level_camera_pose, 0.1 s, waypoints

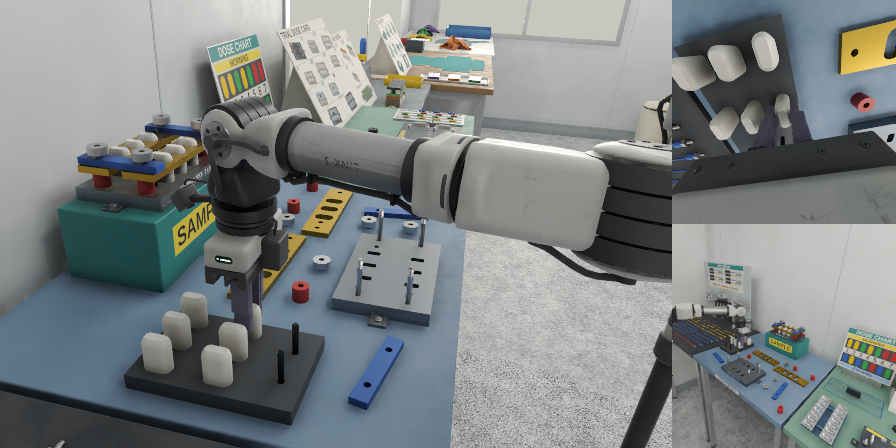R -89 384 535, 0 100 1, 25 0 97, 18. Base. Camera 429, 2 44 90, 100 -4 0
R478596384500600501525500597018 B500500500

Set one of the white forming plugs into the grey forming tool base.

R480583387501600500525500597000
